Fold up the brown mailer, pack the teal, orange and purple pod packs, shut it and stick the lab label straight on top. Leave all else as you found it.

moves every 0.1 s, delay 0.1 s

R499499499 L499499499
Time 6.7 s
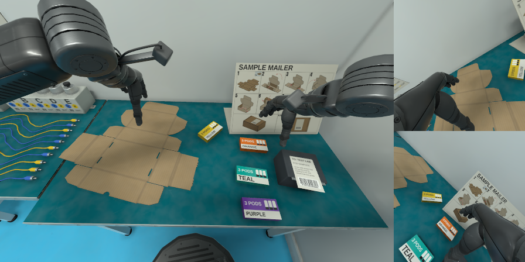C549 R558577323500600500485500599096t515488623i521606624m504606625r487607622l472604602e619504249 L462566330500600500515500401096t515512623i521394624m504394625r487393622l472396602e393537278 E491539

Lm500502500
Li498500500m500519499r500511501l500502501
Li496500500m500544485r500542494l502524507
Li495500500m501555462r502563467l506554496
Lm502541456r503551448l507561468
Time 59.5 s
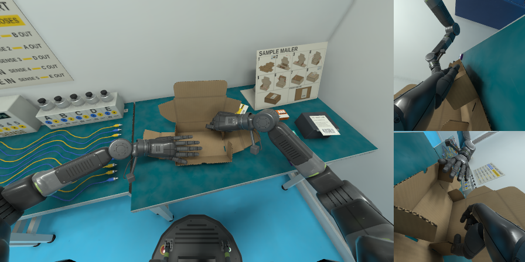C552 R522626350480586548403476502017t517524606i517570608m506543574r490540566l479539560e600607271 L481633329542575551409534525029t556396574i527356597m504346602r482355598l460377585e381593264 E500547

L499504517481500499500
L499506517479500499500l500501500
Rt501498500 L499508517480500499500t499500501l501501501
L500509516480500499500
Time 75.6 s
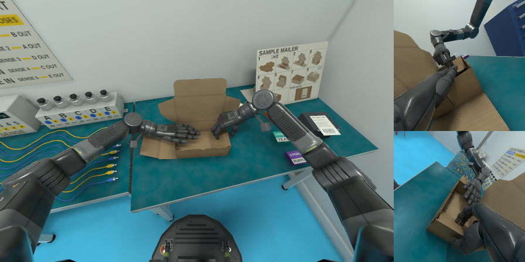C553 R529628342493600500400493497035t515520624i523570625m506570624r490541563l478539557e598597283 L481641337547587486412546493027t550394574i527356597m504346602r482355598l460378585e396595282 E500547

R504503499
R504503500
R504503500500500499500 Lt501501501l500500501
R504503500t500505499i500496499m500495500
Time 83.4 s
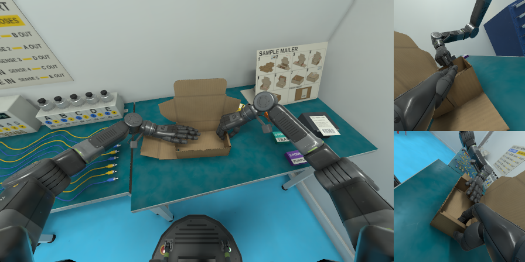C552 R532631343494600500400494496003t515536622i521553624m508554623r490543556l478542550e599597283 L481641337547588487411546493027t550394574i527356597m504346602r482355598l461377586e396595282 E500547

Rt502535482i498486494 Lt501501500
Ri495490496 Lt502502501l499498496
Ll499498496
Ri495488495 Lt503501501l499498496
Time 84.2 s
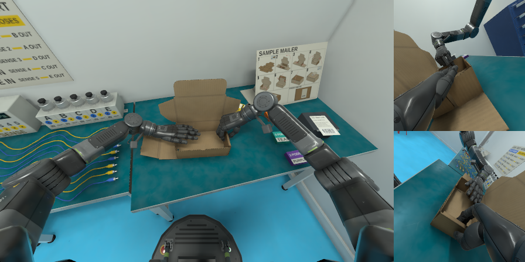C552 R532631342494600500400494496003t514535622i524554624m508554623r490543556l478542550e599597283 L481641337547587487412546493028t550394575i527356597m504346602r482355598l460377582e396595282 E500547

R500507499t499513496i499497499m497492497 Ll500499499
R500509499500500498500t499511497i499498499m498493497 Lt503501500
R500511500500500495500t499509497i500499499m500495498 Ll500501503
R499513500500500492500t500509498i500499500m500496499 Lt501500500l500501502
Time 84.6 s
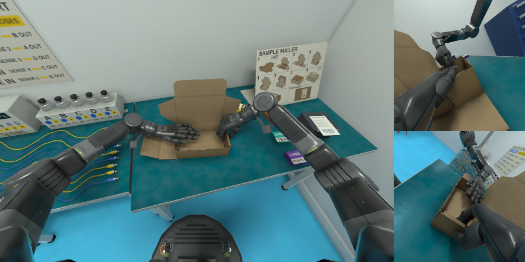C552 R532632342495600501400495496005t514534623i523554624m506554623r490543555l478542550e598597283 L481641337547587486412546493028t550395574i527356597m504346602r482355598l459375580e397595282 E500547

R499515500499500491500t500508498i500499500 Ll500501502
R499516499499500492500t502508498i499496499m500496499 Ll501501502
R500517499498500492500 Ll501501502
R501516499498500493500i499498499m500497499
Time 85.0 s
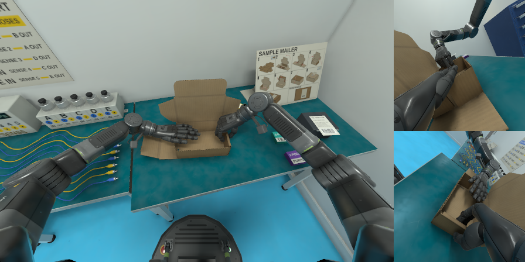C552 R531633343506600503400506496005t514533623i524553624m506553624r490543553l478542550e597596286 L481641337547587486412546493028t550394574i527356597m504346602r482355598l460376583e397595282 E500547

Rm500498499 Ll500501502
Rt502509497
R503513498497501500500
Rt501509498 Ll500501502
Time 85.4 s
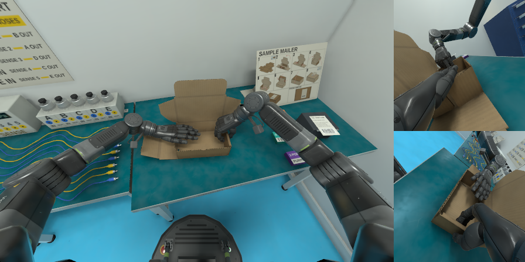C552 R531634343511599503401511496006t515532623i523553624m506553623r490543553l478542550e596596287 L481641337547587487412546493028t550394574i527356597m504346602r482355598l460377585e397595282 E500547

Ll500501501
Lt502501500
hold
Rt501507498m500499500r500500502
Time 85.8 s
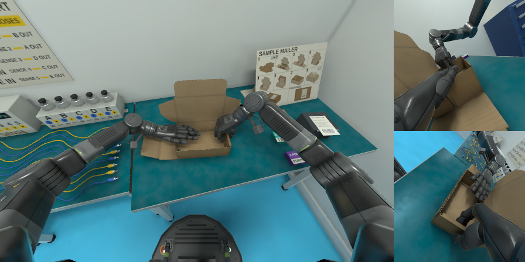C552 R531634343511599503401511496006t514532624i523553624m506553623r490543553l478542550e596596287 L481641337547587487412546493028t550394574i527356597m504346602r482355598l460378586e397595282 E500547

Rt500502500i500499500r500500501
Rt500499500i500501500m500501500 Lt501500500l500499500
Rt500499500i500502500m500502500r500500501
Rt500499499i500503500m500503500 Lt499500500
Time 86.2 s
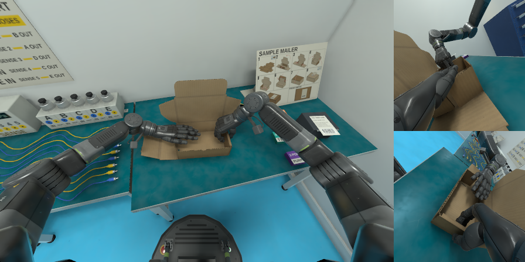C552 R531634343511599503401511496010t514529624i523553624m506554623r491543551l478542550e596596286 L481641337547587487412546493028t551394574i527356597m504346602r482355598l460377585e397595282 E500547

Rt500499499i500503500m500503500r500500501 Ll500502502
Rt500495500i500509501m500509501r500500505l500499501 Ll500503503
Rt501495500i501510501m500510501r499498510l500499503 Ll500502502
Ri501509501m500509501r499498515l501498506 Ll500499499
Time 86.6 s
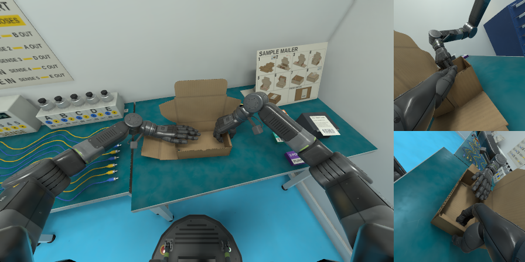C552 R531634343511599503401511496022t514525624i523562624m506562624r491542552l478541551e596596286 L481641337547587487412546493027t548394574i527356597m504346602r482355598l460379588e397595282 E500547

Rt501500501m500505501l501499504 Lt500500501
Rt500503501r499500517l501498505 Ll500499498
Ri500501500l501499504 Ll499499498
R504513499t500502500r500501515l501499503
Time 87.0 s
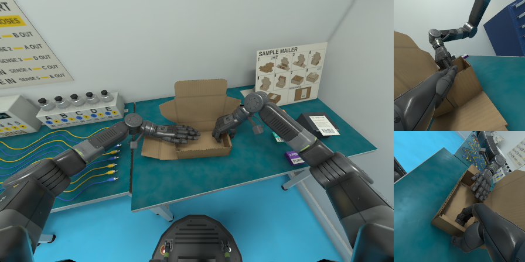C552 R531633343510599504401511496026t515525625i524566625m506567625r490541558l478539558e596596287 L481641337547588487412546493027t548394574i527356597m504346602r482355598l460378586e397595282 E500547

Rr500501514 Lt501500500
R503513499r500500517l500500501
R503505499r499501518 Lt502501500
R504494499r499502518 Lt503502500
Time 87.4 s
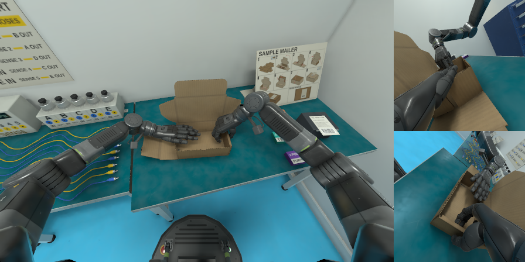C552 R531635342511599502401511496026t515526625i524567625m506567625r490542571l478539559e596596286 L481641337547587487412546493027t549394574i527356597m504346602r482355598l460377584e397595282 E500547

R503471501r499503510 Ll501500500
R502462500499500502500r500502505 Lt504502501
R501463500499500507500r501498495 Lt503501501l501500501
R502471499499500512500r501497490e509494498 Lt504501501
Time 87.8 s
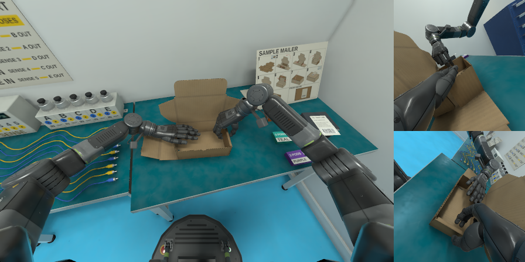C552 R531623342508600501400508496026t515526625i524567625m506567625r489543579l478539559e597592288 L481641337547588487412546493029t552395575i527356597m504346602r482355598l461376584e396595281 E500547

R503478499499500515500r501497490 Lt501500500l500501501
R504483499499500515500r500499494 Lt499500500l500502502
R502489500499500510500 Lt498499499
Rr500500498 Lt497499499l499500500
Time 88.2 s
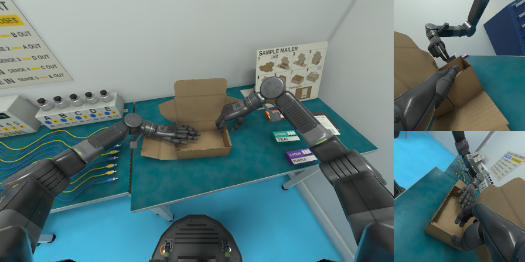C552 R532616342490599500401490496026t515526625i524567625m506567625r490541569l478539559e600592285 L481641337547588487411546493028t551395574i527356597m504346602r482355598l461378586e396595281 E500547

R499499499r500500498
Rr500500498
Ll499500499
hold
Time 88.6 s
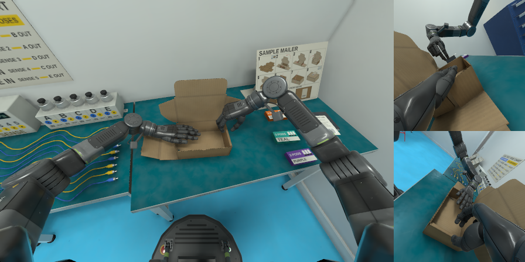C552 R532615342489599500401489496026t515526625i524567625m506567625r490541567l478539559e600592285 L481641337547588487411546494027t548394574i527356597m504346602r482355598l460377585e396595281 E500547

R500500499r500500499
R500500498 Lt500500501l500500501
hold
R500500499 Lt500500501l501500501
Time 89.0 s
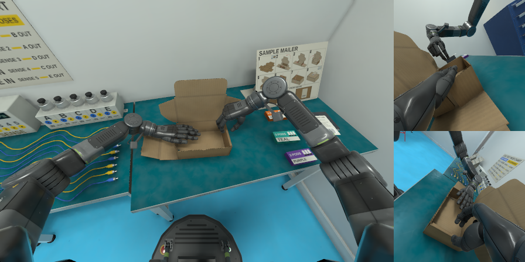C552 R532616342489599500401489496026t515526625i524567625m506567625r490541566l478539559e600592285 L481641337547588487411546494027t549394574i527356597m504346602r482355598l459377585e396595281 E500547

hold
Lt501500500l501502502
Rt500502499i500501500 Lt502501500
R499506499500500496500t500503499 Lt503501500
R498517499501500490500t500507498i499498500m500497499r500500499l501500499 Lt503502500l500499498
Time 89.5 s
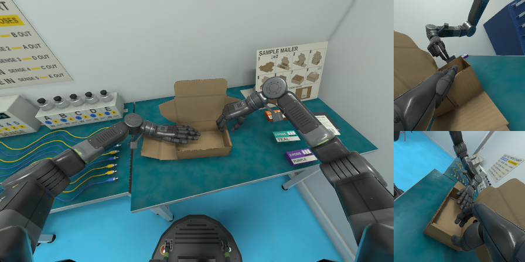C552 R532616342490599500401490496025t515527624i524567625m506567625r490541566l478539559e600592285 L481641337547588488411546494027t550394574i527356597m504346602r482355598l461379587e396595281 E500547

R497525499501500487500t500501500i500499500m500498500r500499500l501500500 Lt504502501l500498497
R498527499501500488500t500503500i500499500
R499525499500500492500t501509498i500496499m500495499r500500497l500500498 Lt502501500l499499498
R499522499m500496498r500500497 Ll499499499
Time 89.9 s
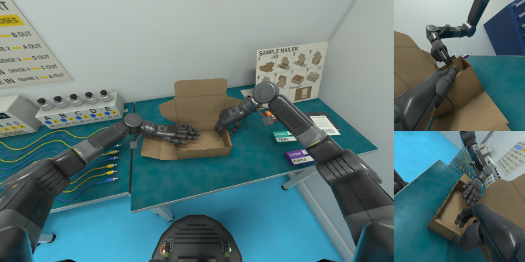C552 R532625342505600500400505496020t515530624i524566625m506565625r490540566l479539559e598593286 L481641337547588487412546493029t552396575i527356597m504346602r482355598l461377584e396595281 E500547

R499519499t501511497i499495499m500495498r500500497l500500497 Ll499499499
R499517499t500495501i500502501m500504501r500500502l500500502 Lt501500500l500500501
R498512499t500493502m500505502r500500502l500500502 L501501497l500500501
Rt499493502r500501504 L500494497l500501501
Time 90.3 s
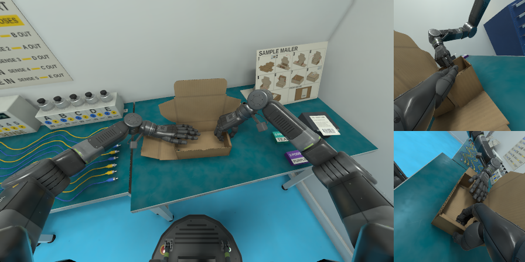C552 R532632342506600501400506496017t515531624i523563625m506563624r490540562l479539558e597595286 L481641337547588487412546493028t551395574i527356597m504346602r482355598l460376583e396595282 E500547

Rr500501505l500500501 L499478497500499501500t500500499
R502507498t500501500 L496458497502498501500t501500500l500501501
Rr499501506 L495446496506495503500t503500500e473472494
Rr499502507l501500501 L494445494510492505500e469467490
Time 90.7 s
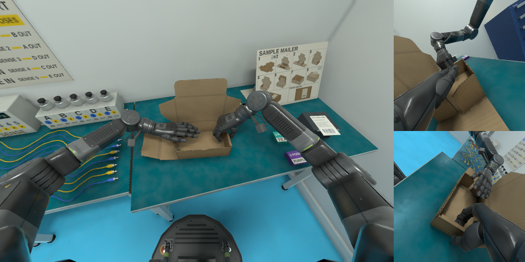C552 R531632342506600502400506496024t515527625i523565625m506565625r490540561l478539559e597595285 L480631336546588489411545492028t552395574i527356597m504346602r482355598l460377585e390589280 E500547

Rr499502508 L495449493513489507500t502501500e470465488
L496450493515488507500t499500500
Rr500501508 L498461495512490506500t497499500
Rr500501508 L499479497t495498500
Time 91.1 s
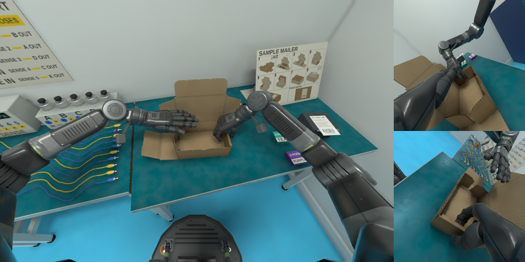C552 R531632342506600502400506496022t515528625i523565625m506565625r490541562l479539560e597595285 L478611335537592511409538487029t556396574i527356597m504346602r482355598l460377585e380576276 E500547

Rr500501509 Lt498499500
L500500501t502501500
Rr500501510
Rr500501510 Li500501500
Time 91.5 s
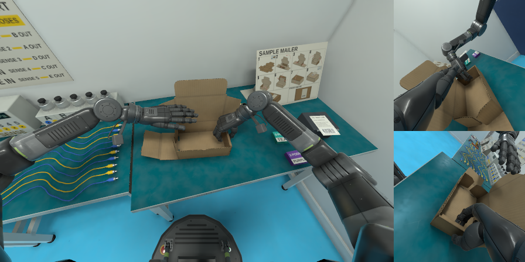C552 R531632342506600502400506496022t515528625i523565625m506565625r490541563l479539560e598595285 L477608335535592515408537485029t554395574i527356597m504346602r482355598l460377585e379575276 E500547

Rr500501511 Lt512509505i499505505m500503503r500502502
Rr500501511 Lt523534521i499515514m501514512r501526518l501510509
Lt514564539i498527520m502526518r504577517l507545519
Lt479586544i498527517m502535518r507598479l516576499
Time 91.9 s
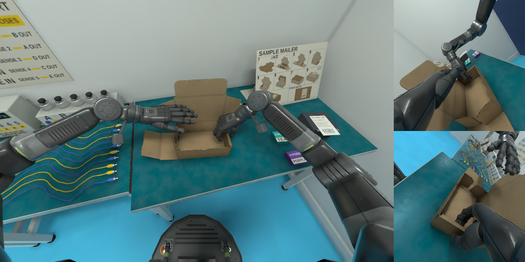C552 R532631343506600502400506496022t515528625i523565625m506565625r491539565l479539560e598595286 L477608335535592515408537485037t572414587i526370610m505355610r483371610l461383591e379576276 E500547

R501509498r499502510 Lt444581531m501527511r507573450l516570467
Lt449555512i499508504m500518506r503528453l506539461
Rr499502510 Lt467529499m500511502l505509475
Lt488513497l504500491
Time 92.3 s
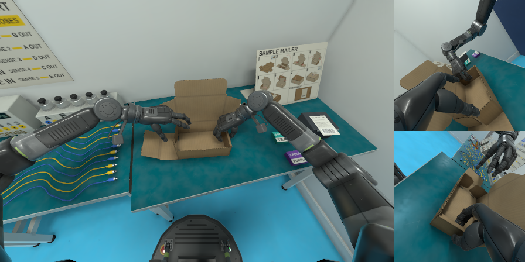C552 R531631343506600503400506496022t515528625i523565625m506565625r490539565l479539560e598595285 L477608335535592515408537485096t524504626i524394624m506388625r490460569l477462566e379576276 E500547

L496498500t493499499i500506501m500507500l502499495
Rr500503510 L480493498500497501500t497490501i500511501m500510500
L462489496499494503500t498486501i500515501m500512500
L450491496498491504500i500512500m500512500
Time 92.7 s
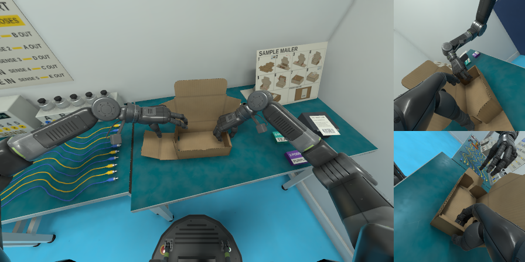C552 R531631342506600503400506496022t515528625i523565625m506565625r491539565l479539560e597595285 L472607334534593516408537483088t515505624i523403625m506400625r490460567l479461560e375573271 E500547

Rr499503510 L447496497498490505500i500510500m500512500
L447502498498490506500i500504500m500506500
L448503499498489506500t500498498i500503500m500505500e483480468
L449504499498489506500t500503500m500501500
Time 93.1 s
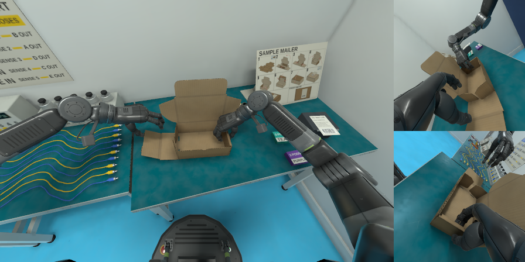C552 R532631343506600503400506496022t515528625i523565625m506565625r490539566l479539560e598595286 L452606333526595518409530470068t515496625i523414625m506412625r490460567l479461560e368566259 E500547

L451507499498490505500t500489500i500508500m500508499r500500498l500500499
Rr499504509 L461522498t500498500i500501500m500502500r500500499l501500500
L473537497499500502500
L482547496500503501500t500499500i500499500m501500500
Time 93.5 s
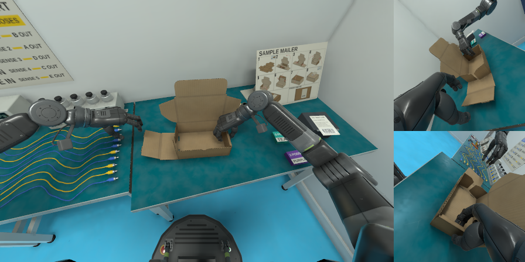C552 R532632342506600502400506496023t515528625i523565625m506565625r490541569l479539560e598596286 L434612332519597518412525460058t515491625i523418625m506417625r490460566l479461559e365563250 E500547

Rr500500501 L486547496500504501500t500499500i500498500m500499500
Rt500502499r500498500 L493547496500503500500
Rr500498499 L502543498501503500500m500499500
Rr500498498 L515527500502503497500
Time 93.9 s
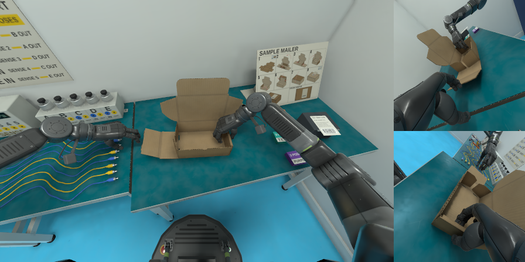C552 R532634342507600500400507496023t515527625i523565625m506565625r489542573l479539560e597596285 L430630331519597517410524464060t515491625i523416625m506416625r490460566l479461560e366568250 E500547

Rr501498498 L526505502503502493500e505511509
Rt500503499r501498497 L529490503504502488500e504508506
Rt500505499r501498497 L527484502505503485500
Rt500506499r500499497 L525482502505504483500
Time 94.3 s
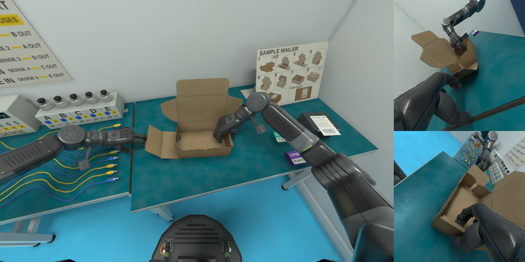C552 R532634342507600500400507496025t515525624i523565625m506565625r490541571l479539560e597595285 L439633332531593520412536469060t515491625i523416625m506416625r490460566l479461560e368573252 E500547

Rr500500498 L525482502506504483500
Rt500507499r500500497 L526482503506503483500
Rr500500497 L527483502506503483500e510528500
Rt500506499r500500497 L529483502506504482500m500499501e515537499
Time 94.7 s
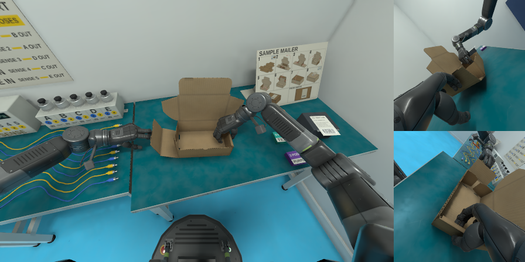C552 R532634342507600500400507496023t515527624i523565625m506565625r490540568l479539560e597596285 L449625333552582525422557476059t515491625i523416625m506416625r490460566l479461560e370581253 E500547

Rt500506499 L529486503505504483500e520542500
Rt500507499 L530492505504503487500i501496500e523540503
Rr500500501 L530498506503503491500i501495500e524536507
Rt501508499 L529501506502503493500i501494500m500500499e525532508
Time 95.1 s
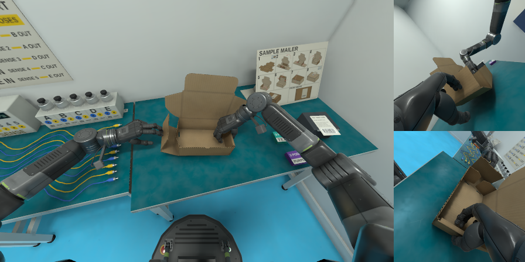C552 R532634342507600500400507496023t515527625i523565625m506565625r490540566l479539560e597596285 L460620335569567527434574483059t515491625i523419625m506415626r490460566l479461560e378596253 E500547

L528500507502502493500e526529508
L528500505i501497500e523524507
Rt501509498 L530500503i500501500m500501500
Rr500500499 L532501501t503490500i500505500m500504500r500500499l500500499
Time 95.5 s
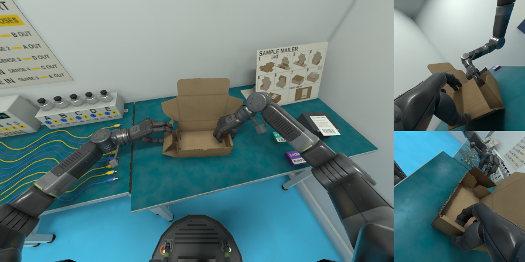C552 R532634342507600500400507496027t515524626i523565625m506566625r490540567l479539560e597595285 L470620338574562527440579486066t512496624i524413625m506415625r490460566l479461560e386604256 E500547

Rt501514497 L533503500r500499498l500500498
Rt501520496 L525506499
R501500501500500500500t501524495 L498502501500500500500t508489501i499503500r500499498l500500498
Rt502526495 Lt508491501i499506500m500504499r500500498
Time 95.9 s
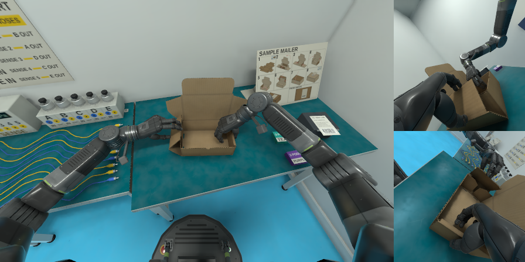C552 R533633342508600500400508496033t514517626i523565625m506566625r490540566l479539560e598596286 L477617339572563528438577486063t507492623i524413625m506415625r490459564l479461558e387604260 E500547

Rt502526494
Rt502519495 Lt506490500r500500498l501499499
Lt505492500i500507500m500503500l501499499
Lt505491500m500504500r500499498l500499498
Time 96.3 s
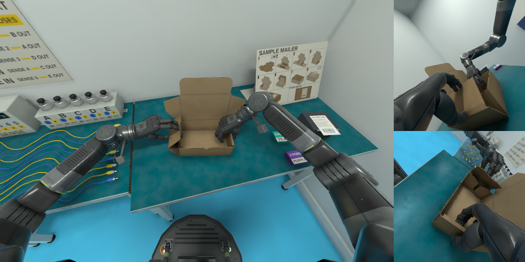C552 R534634342508600500400508496023t515527625i523565625m506566625r490541566l479539560e598595285 L474617339572563528438577486055t511488624i524415625m506419624r490459562l479460556e386604258 E500547

Rr500499500 Lt505490500i499509500r500499498l500500498
Rt501519494 Lt504492500r500499497l500500498
Lt504496500i499508499m500499500l501499498
Lt504499501i500506500m500497501r500499498
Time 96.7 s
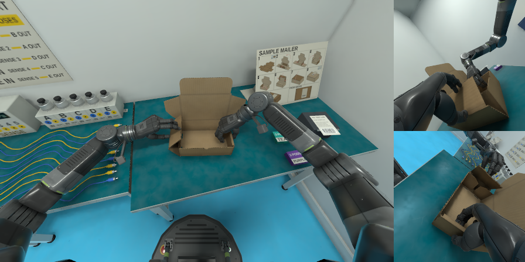C552 R534634342509600500400509496023t515527625i523565625m506566625r490541566l479539560e598595285 L474617339572563528438577486052t511486624i524414626m506423624r490458559l478460554e386604258 E500547

Rt502520494 L496504501499501499500t504500501m500496501
Rr499499500 L488506504499502499500t504501501i500505500r500500501l500501501
L488513506t504501500m500498500r500501502l500501502
L495518505500502498500t503501500i499503500r500501503l500501503
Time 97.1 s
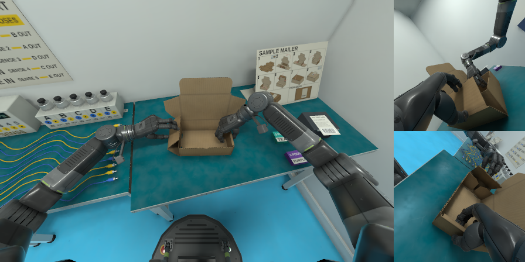C552 R534634342509600501400509496022t515528624i523565625m506566625r490541566l479539560e598595285 L471618340573563526438578487055t512488624i525416626m506419625r490458559l479459553e387604258 E500547

L507518503r500501503
L518515502499503499500r500501503l501501502e514508509
Rt501520494r501499500 L528510502499503499500i500499500m500498500e514507512
R500501501500500500500 L499499500500500499500l500500502e499501497
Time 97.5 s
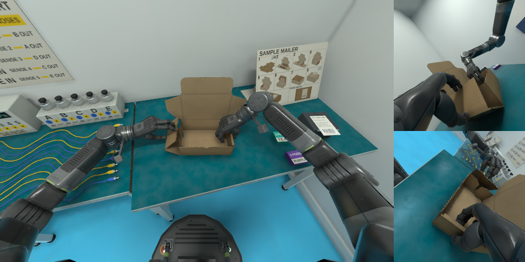C552 R535634343509600501400509496025t516525625i523565625m506566625r489540566l479539560e599595285 L472622342574563525438577488061t509495623i523419626m506418625r490459563l479460556e390605262 E500547

R499501501t500524493r501500500 Lt507492501i500501500m500501500r500500501l500500501e498503492
Rt501524493r500501500
Rt501520494 L502500499500500498500
hold
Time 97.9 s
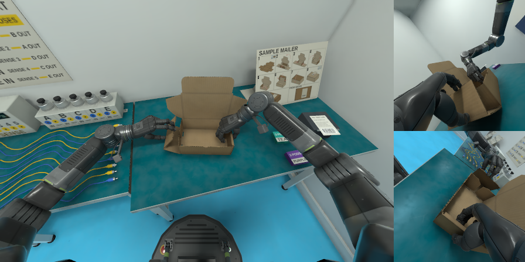C552 R535634342510599501401510496020t515530624i523565625m506566625r490541566l479539560e598595285 L470621341573563526438578488061t512494624i524417626m506417625r490460564l479461558e388605259 E500547

Rt501516495i500503500m500503500 L498496499500500500500
Rt501514495r500499500 L488485498499500503500r500500501
R498496499500501502500r500498500 L477476498497499509500l500500501
R499489500500503502500t500512495 L468475499496498515500t501500500i500498500m500498500r500500502l500500502
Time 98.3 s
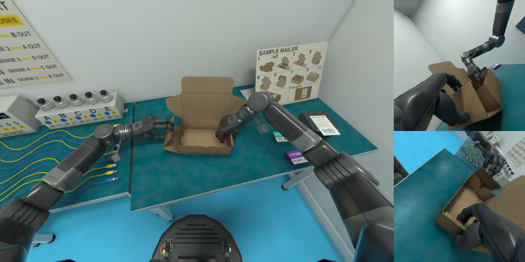C553 R534634342510599501401510496020t516532623i523568625m506568625r490541566l479539560e598595285 L467618341572565525436576487056t514490624i524419626m506419625r490460564l479461558e384600258 E500547

R502483500499506503500t499507497r500498500 L465481500495498518500t501502500i500497500m500497500
R506480501499507503500t498500499 L464487501495498520500
R508483501500506503500t498497501 L465492501494499521500t500501500
Rt497495501 L466495500494499521500
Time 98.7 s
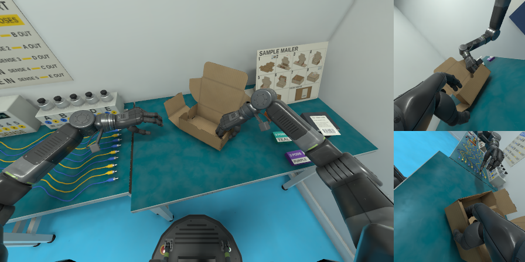C552 R536628342507600499400507503016t517538621i523569625m506568625r490540566l479539560e601593284 L453612341553582522420557481059t515491624i524416626m506416625r490460566l478461559e375585259 E500547

R502496500500501501500t497495502 L467498499494498520500e489471503
Rt497494501i501499500r500500499 L468499499495498521500
Rt497495501 L472499499495498518500
R500499499t498495501 L484499499497499511500
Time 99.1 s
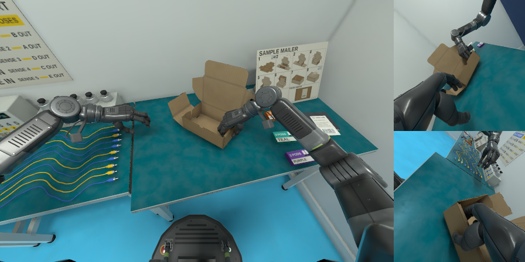C552 R536627343506600499400506505023t515530623i524568625m506568625r490539566l479539560e601593284 L439612341528595516408531476060t515491624i524416626m506416625r490460566l478461560e371576260 E500547

Rt500496501r500501500
Rt501497501i499501500
L501499500
hold
Rt501500500
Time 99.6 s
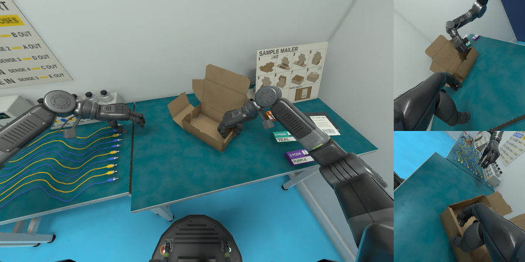C552 R536627343506600499400506505028t514525624i523568625m506568625r490540566l479539560e601593284 L436613341522596515407525474060t515491624i524416626m506416625r490460566l478461560e371575261 E500547

hold
L501498498
R501498499 L502498497
hold
hold
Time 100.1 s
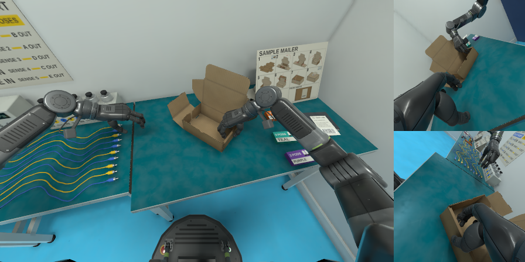C552 R536626343506600499400506505028t515525624i523569625m506568625r490540566l479539560e601593284 L436612341522596515407525474060t515491624i524416626m506416625r490460566l478461560e371575260 E500547

L500499499
hold
Rt500501500i500499500m500499500
Rt500505500i500496500m500495500
hold
Rt500504500i500496500m500495500
Rt500504500i500495500m500495500
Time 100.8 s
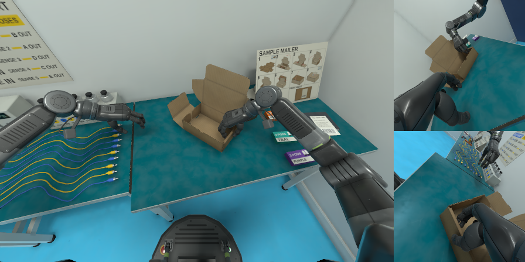C552 R536626343506600499400506505020t515529624i523565625m506564625r490540566l479539560e601593284 L436612341522596515407525474060t515491624i524416626m506416625r490460566l478461560e371575260 E500547

Rt500504500m500495500
Rt500499500i501500500m500495500
Ri500501500m500495500
Rm500495500
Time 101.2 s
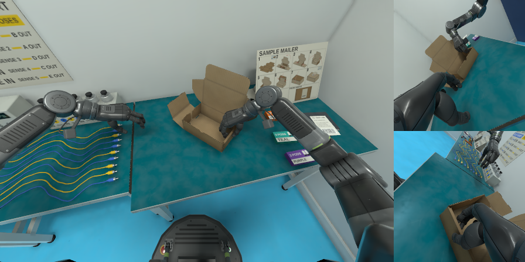C552 R536626343506600499400506505016t515530625i524564626m506558625r490540566l479539560e601593284 L436612341522596515407525474060t515491624i524416626m506416625r490460566l478461560e371575260 E500547

Rm500495500
Rm500495500
Rt500505499i500497499m500499499l500500499
Rt500509498i500495499m500499498r500500497l500500497
